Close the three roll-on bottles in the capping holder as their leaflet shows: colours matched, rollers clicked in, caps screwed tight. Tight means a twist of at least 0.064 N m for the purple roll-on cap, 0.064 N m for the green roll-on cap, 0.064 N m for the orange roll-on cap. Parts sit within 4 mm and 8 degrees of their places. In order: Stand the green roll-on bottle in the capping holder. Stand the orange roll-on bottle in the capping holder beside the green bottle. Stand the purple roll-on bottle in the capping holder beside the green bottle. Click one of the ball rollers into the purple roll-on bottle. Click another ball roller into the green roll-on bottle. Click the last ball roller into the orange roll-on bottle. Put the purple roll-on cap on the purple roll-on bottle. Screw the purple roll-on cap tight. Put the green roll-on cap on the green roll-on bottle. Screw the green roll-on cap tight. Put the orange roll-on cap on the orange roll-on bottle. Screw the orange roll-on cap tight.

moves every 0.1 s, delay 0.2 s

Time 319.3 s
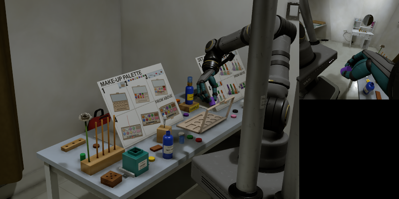C520 R559617572530581450415500448013t513527604i517552605m503553605e601553546

B518421526
B518421526
B518420526
B518420525
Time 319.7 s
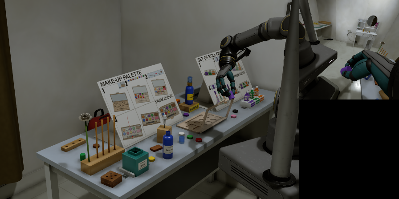C520 R579617589534581453419500442013t513527604i517552605m503553605e623553567

B518421525
B518422525
B518422525
B518423525
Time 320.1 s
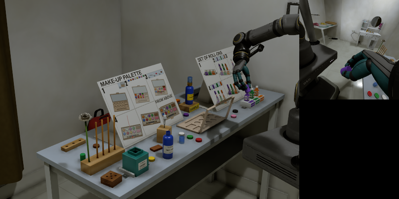C520 R601617611537581455424500435013t513527604i517552605m503553605e648553595

B518424524
B517426524
B516428523
B516430523
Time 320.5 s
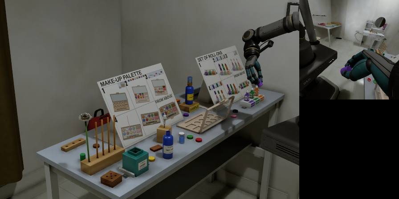C520 R615617628540581458428500431013t513527604i517552605m503553605e662553612

B515432522
B515434521
B514437520
B513440519
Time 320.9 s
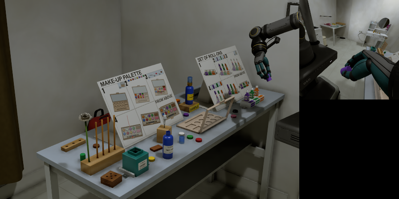C520 R630617647543581460432500426013t513527604i517552605m503553605e677553634

B512443518
B512446517
B511450516
B510454515
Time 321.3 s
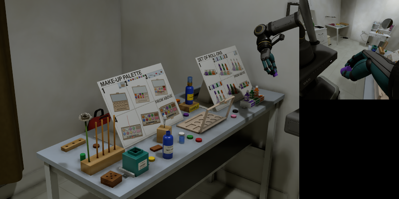C520 R641617664545581463436500423013t513527604i517552605m503553605e689553654

B510457514
B509461513
B508465512
B506469510
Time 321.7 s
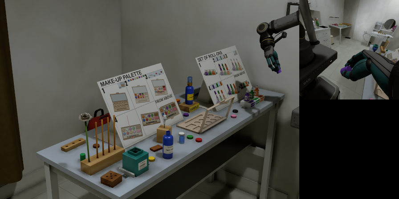C520 R649617677546581465439500420013t513527604i517552605m503553605e698553670

B505473508
B505477507
B504482506
B503487504
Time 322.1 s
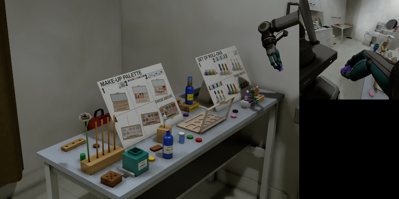C520 R654617686547581466442500419013t513527604i517552605m503553605e703553681

B502491503
hold
Rt501517494i500490497m501493497
hold
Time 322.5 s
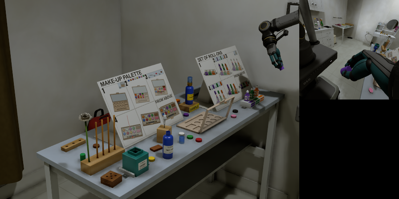C520 R656617690547581466443500418013t513527604i517552605m503553605e706553686

hold
hold
hold
R500502500
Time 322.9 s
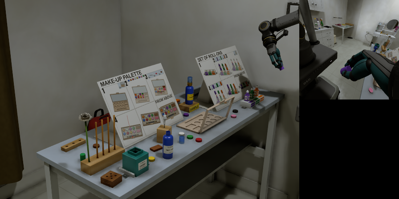C520 R656617690547581466443500418013t513527604i518552605m504553605e706553686

R500508500e500508500
R500516500e500517500
R500525501e500525500
R500532501e500529502
R500532501e500529502
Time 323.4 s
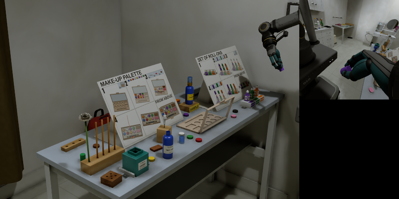C520 R656619690547581466443500418013t513527604i518552605m504553605e706555686

R500531500e500529501
R500529500e500529500
R500528500e500529499
R500529500e500529500
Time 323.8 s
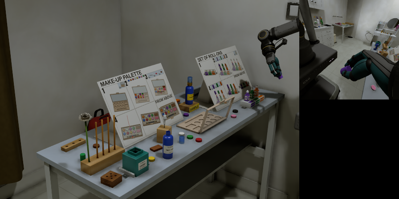C520 R656629690547581466443500418013t513527604i518552605m504553605e706564687

R500528501e500528500
R500528500e500528500
R500528501e500528500
R500525500e500527499
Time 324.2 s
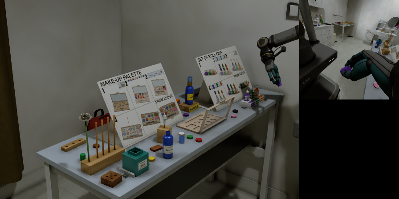C520 R656640690547581466443500418013t513527604i518552605m504553605e706576687

R500518500e501524497
R500510500t502517494
hold
hold
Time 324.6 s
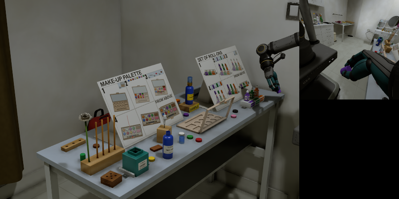C520 R656647690547581466443500418013t513527604i518552605m504553605e706582686

hold
R497501506500499501500
R494503513501498501500
R486506526502496502500
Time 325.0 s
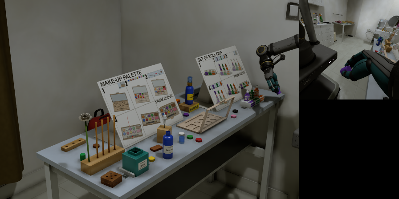C520 R656648690547581466443500418013t513527604i518552605m504553605e706584686

R479509538503493504500
R472511551505489508500
R468513559508486513500
R467513563511485521500
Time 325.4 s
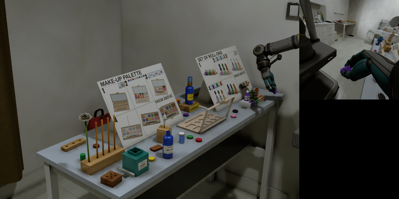C520 R652649696547583469446500416013t513527604i518552605m504553605e703588691

R467512563514485527500
R470510560515486532500
R473508555514488532500
R479506543511491527500
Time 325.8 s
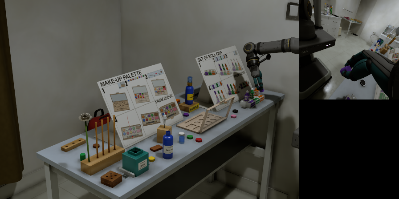C520 R640654718530594486461499408013t513527604i518552605m504553605e692603700

R486505531508494520500
R492503518
hold
hold
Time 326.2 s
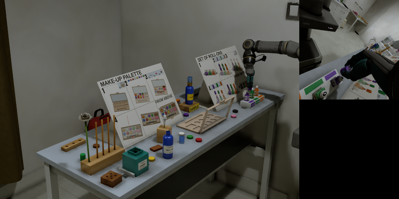C520 R632656731503600499470500404013t513527604i518552605m504553605e690609703

hold
R500500500
hold
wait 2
R501502501
